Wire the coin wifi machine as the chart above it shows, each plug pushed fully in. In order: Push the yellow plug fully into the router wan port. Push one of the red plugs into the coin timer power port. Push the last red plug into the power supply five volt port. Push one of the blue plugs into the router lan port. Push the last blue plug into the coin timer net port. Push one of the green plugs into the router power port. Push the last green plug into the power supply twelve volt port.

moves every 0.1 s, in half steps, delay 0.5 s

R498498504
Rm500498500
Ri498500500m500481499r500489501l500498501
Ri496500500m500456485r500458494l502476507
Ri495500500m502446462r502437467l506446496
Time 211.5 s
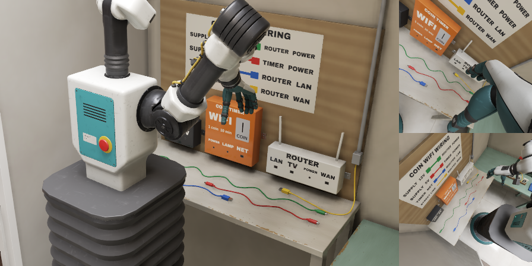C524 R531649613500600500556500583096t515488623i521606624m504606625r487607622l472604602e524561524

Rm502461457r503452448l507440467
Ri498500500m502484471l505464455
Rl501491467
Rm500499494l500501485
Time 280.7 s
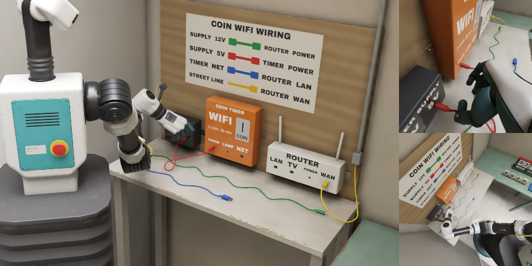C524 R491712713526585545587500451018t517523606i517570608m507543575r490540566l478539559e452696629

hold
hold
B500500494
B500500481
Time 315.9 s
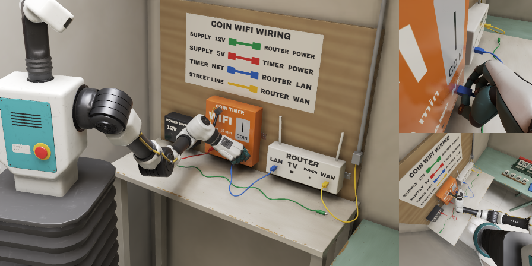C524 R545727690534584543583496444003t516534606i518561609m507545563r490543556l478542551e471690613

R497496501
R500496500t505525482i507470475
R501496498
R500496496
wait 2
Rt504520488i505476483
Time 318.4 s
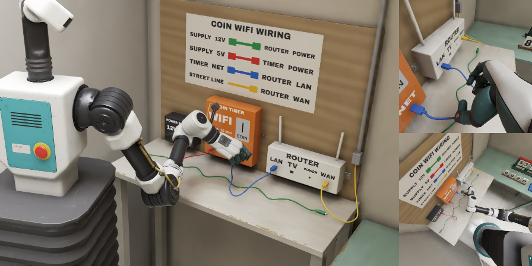C524 R541711661533583544583496445018t517524607i517571608m507543574r490541564l479539558e476701587

R498498504
hold
hold
hold
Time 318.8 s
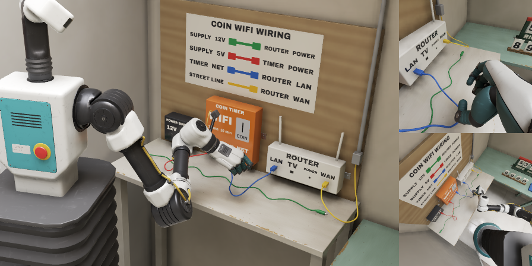C524 R541710641533583544583496445018t517524607i517571608m507543574r490540566l479539560e486700562

B501496500
B502487500
B505474500
B507463500
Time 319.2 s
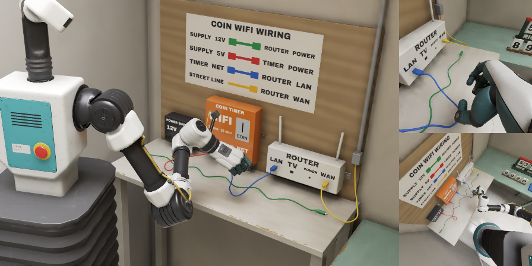C524 R541710641533584543583496444018t517524607i517571608m507543574r490540566l479539560e486700562

B508455500
B509451501
B509451501
B508454501
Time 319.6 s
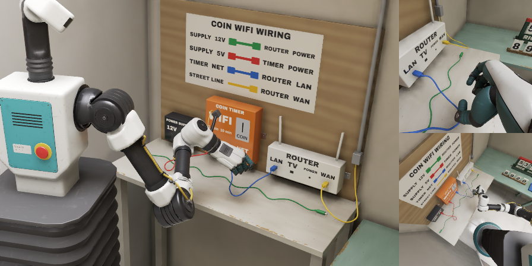C524 R544709641534583543583495444018t517524607i517571608m507543574r490540566l479539560e492700561

B507461500
B505472500
B503484500
hold
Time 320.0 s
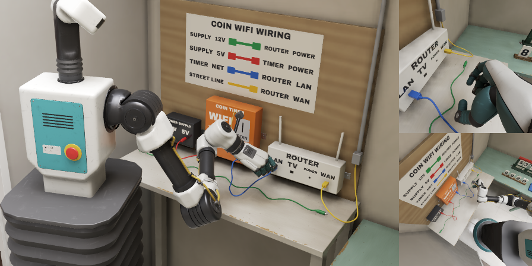C524 R564711641533584544583496445018t517524607i517571608m507543574r490540566l479539560e506700561

hold
hold
hold
hold
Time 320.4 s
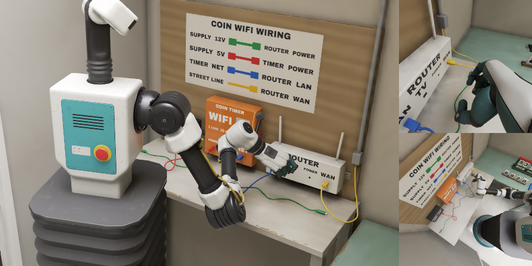C524 R579711641533584543583496445018t517524607i517571608m507543574r490540566l479539560e522700562

hold
hold
hold
hold
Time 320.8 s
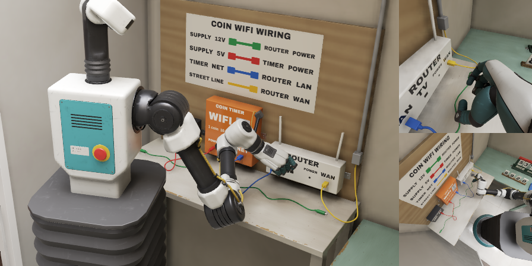C524 R578710641534584544583496445018t517524607i517571608m507543574r490540566l479539560e524700561

R514502491501526498500
R537512481503550499500
R560524473504564500500
R572532466503564499500
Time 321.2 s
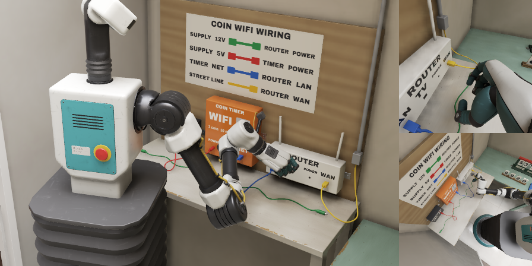C524 R579710641533584543583496445018t517524607i517571608m507543574r490540566l479539560e524700561

R583542458503566499500
R584552457503564499500
R574558463503560499500
R562560469503554499500
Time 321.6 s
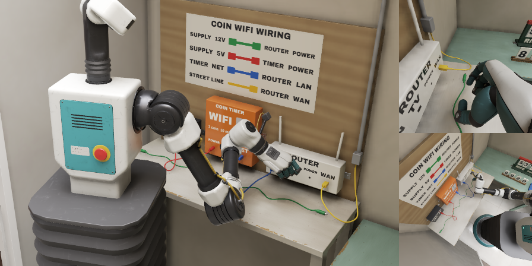C524 R586713637544583534565497424018t517524607i517571608m507543574r490540566l479539560e525700568

R548566478503546499500
R534576484503536499500
R515564490502524501500
R503532495
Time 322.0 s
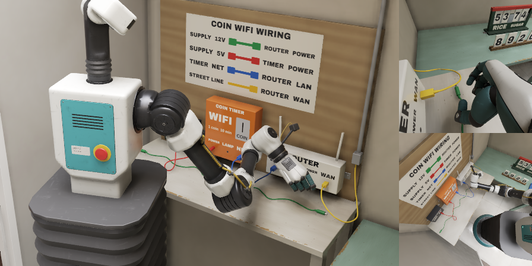C524 R603724628555582513526498403018t517524607i517571608m507543574r490540566l479539560e530695579

hold
hold
R497496496
hold
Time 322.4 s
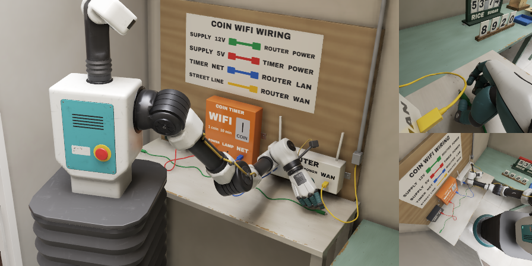C524 R611738625557582499499500400018t517524607i517571608m507543574r490540566l479539560e530690593

hold
R496498500500494500500
R490500502501482498500
R487502500501474498500
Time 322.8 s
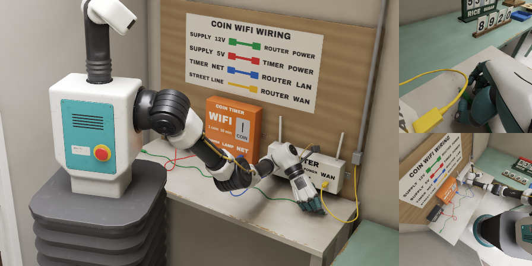C524 R611739624557582499498500400018t517524607i517571608m507543574r490540566l479539560e530690593

R485504499500472500500
R489506499500478500500
R494512499
R497514501
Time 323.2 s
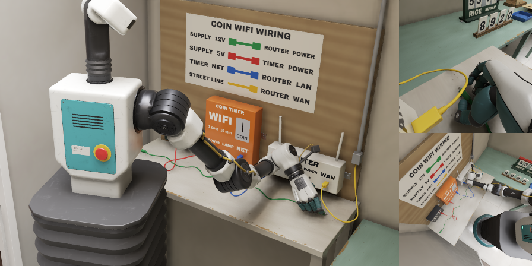C524 R611739625557582501501500400018t517524607i517571608m507543574r490540566l479539560e530690593

R497514501
R497508501
hold
hold
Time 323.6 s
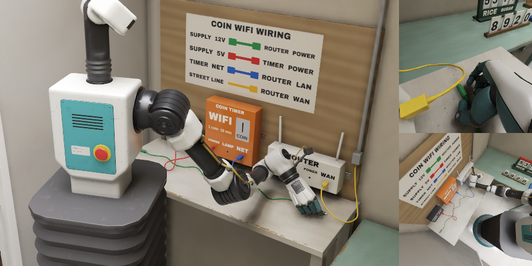C524 R609742625556582511518500402018t517524607i517571608m507543574r490540566l479539560e528695583

R498494499
R501490498
R509490496
R516492495
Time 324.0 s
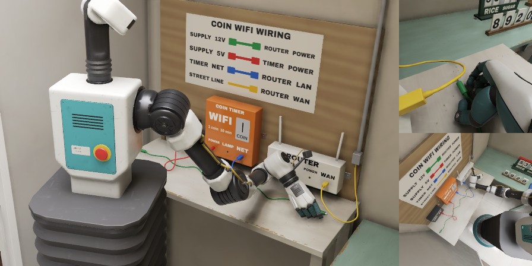C524 R609744625556582510518500402018t517524607i517571608m507543574r490540566l479539560e527695584

R514500496
R505504498
R498504499
hold
hold
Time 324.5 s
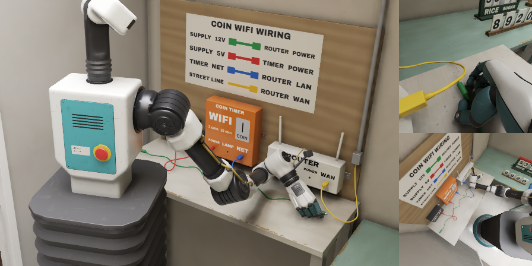C524 R610743625556582510518500402018t517524607i517571608m507543574r490540566l479539560e528694584

Rt501505500i501495500
R498500499
Ri500495500
Ri500495500
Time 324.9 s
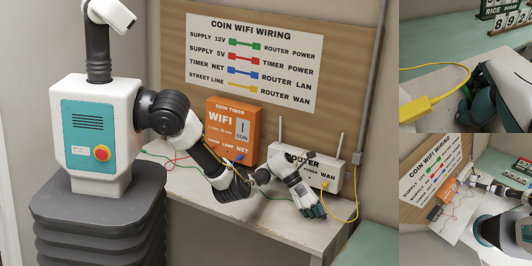C524 R612744624556582510518500402018t517524607i517571608m507543574r490540566l479539560e529694585

Rt500501500i500495500
Rt500502500i501494500
Rt500503500i501494500
Rt500504500i501494500
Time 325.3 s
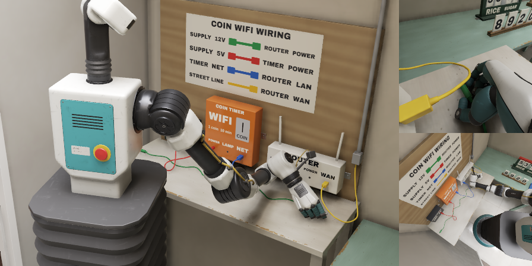C524 R612744624556582510518500402012t518528607i518566608m507543574r490540566l479539560e529694585

Rt500500499i500498499
Rt500503498i500497497m500500499r500501499l500500499
Rt500506497i501494496m500500497r500500497l500500497
R496500500t501507497i501494496l501500497
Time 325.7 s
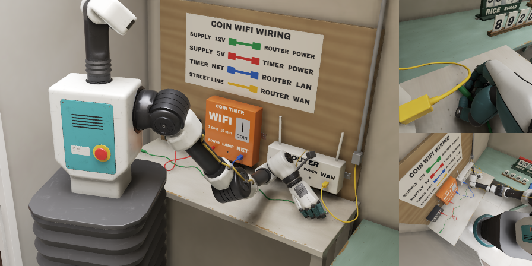C524 R612744624556582510518500402007t518530607i518560609m507543574r490540566l479539560e529694585

R489496499t501507498i502492497m500500497r500500497
R480492496m500500497r500500497l501501498
R465490493i501492496m500500497r500500497l500500498
R453490491t501504498i500494496m500500497r500500497l500500498
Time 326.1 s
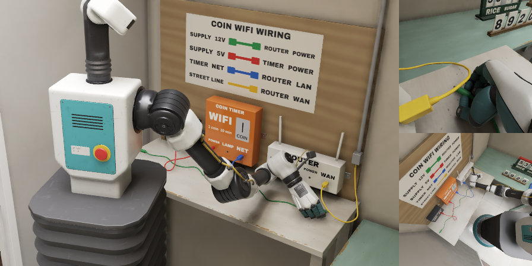C524 R612744624556582510518500402003t518532606i518557608m507543573r490540565l479539559e529694585

R442490489t501502499i500496498m500500497r500500497l500500498
R442486489m500500497r500501498l500501498
R453476491m500501498
R469468495i501495497r499501499l500501499
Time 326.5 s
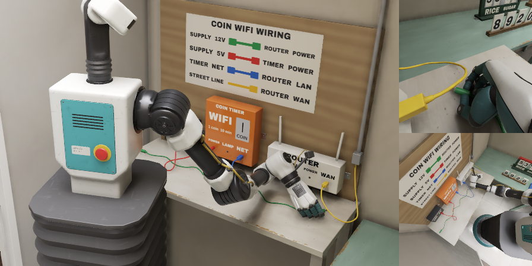C524 R609743624556582510518500402001t517534606i519556608m507544568r490540561l479540555e528695582

R483476498r499501499
R494488499r500501499
Rr500501500
Rm500500501
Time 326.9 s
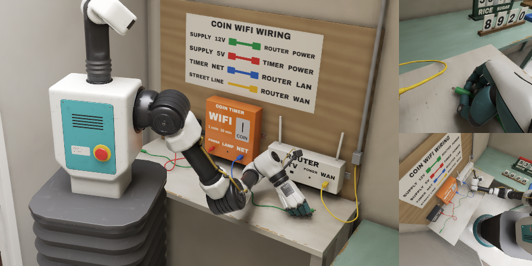C524 R598741622556582511518500402001t518534606i518557609m507544565r490541558l479541553e524699575

hold
hold
hold
R499498502
hold
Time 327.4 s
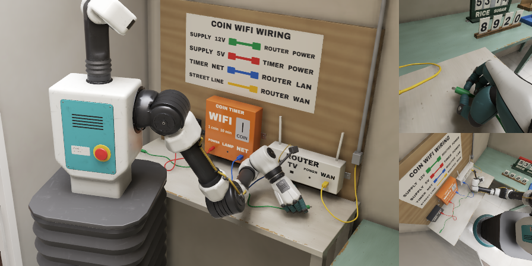C524 R596738621556582510518500402001t518534606i518557609m507544565r490542558l478541552e524699573

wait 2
R499476506499478502500
R498456512498456504500
R498448521496444503500
R496458529498444504500
R497466539498444504500
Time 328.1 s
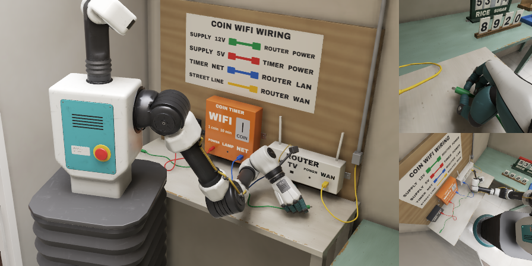C524 R596738622556582511518500402001t518534606i518557609m507544565r490542558l478541552e524699574

R500472547498444504500
R504480552498444504500
R507484554498446504500
R516492551498458504500
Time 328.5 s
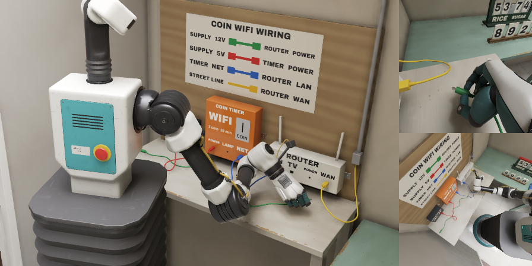C524 R596731626550583525545499411001t518534606i518557609m507545565r490542558l478541552e528698563

R517496548499474502500t500503499i501494496m500500499
R516498538500486500500t500502499i501495497r500501499
R508500527500494500500
hold
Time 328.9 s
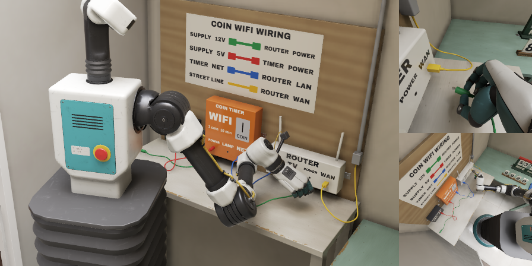C524 R596727636534585540576500435001t518534606i518557609m507544565r490542558l478541552e533694558

R500496504
Rm500500501r500500501
hold
hold
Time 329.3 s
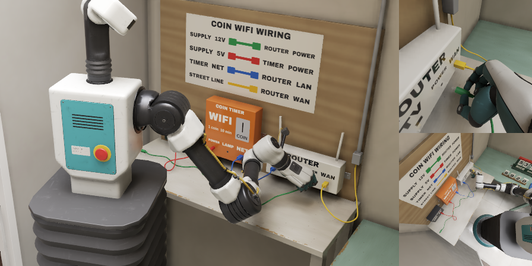C524 R599726644526586545586501449001t518534606i518557608m507545565r490542558l478541552e534694561

R502498501497498501500
R505498503496498503500
R507498504496498503500
R505496507
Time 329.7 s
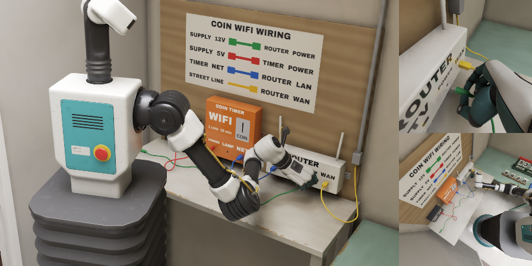C524 R600726646526586545586501449001t518534606i518557608m507544565r490543558l478541552e533694563

R502496508
R501496507
R502496505
R502496505
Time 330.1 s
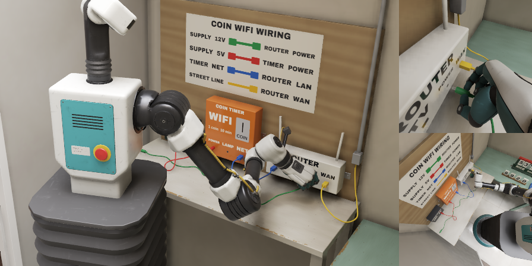C524 R601727646524587543587501450001t518534606i518557608m507544565r490543558l478541552e534694564

R503496506
R502498505
R502496505
Rt501502499i501495497
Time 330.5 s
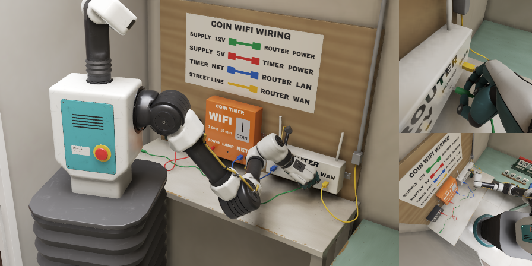C524 R602727647524587543587501450001t518534606i518557608m507544565r490543558l478541552e534694566

Rt501503499i501494496m500500499r500500499
Rt501504499i501493496m500500498l500500499
Rt502505498r500500498
Rt502509496i502489493r500500499
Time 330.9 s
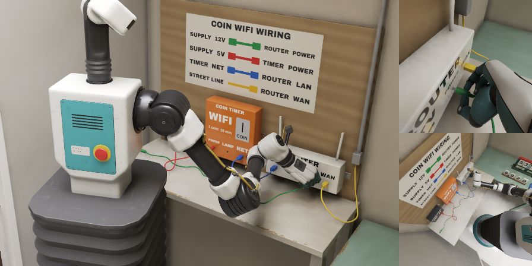C524 R602727648524587543587501450001t517534606i518556608m507544565r490543558l478541552e533694568

R498498504t503518490i504482487m500500501r500500501l501500501
Rt504526483i506475479r500500501
Rt505526482m499500500r499500500l500501500
R497496505t505527482i507474478
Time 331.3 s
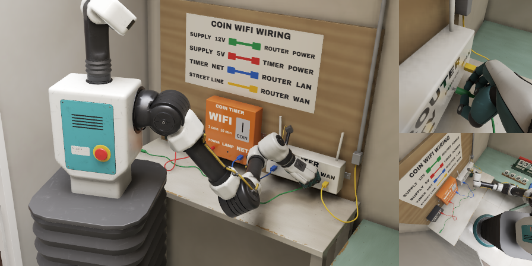C524 R602727648524587543587501450001t517534606i518556608m507544564r490543557l478541551e533694568

R498496508r500501499l500500499
R499496511i507473477m500501499r500501499
R501496512
R501494514
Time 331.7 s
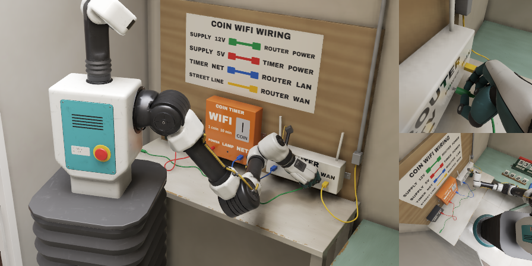C524 R602727648524587543587501450001t517535606i519556608m507544564r490542557l479542552e533694568

R502494517
R502494517
R503494520
R504494522
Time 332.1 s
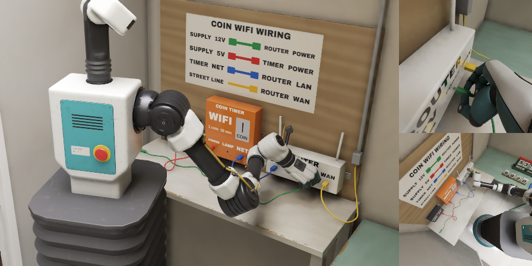C524 R602727649524587543587501450000t517536606i518557609m506545563r490543556l478542551e533694569

R504492522
R504492522
R503492524t505526481i507473477
R503492524
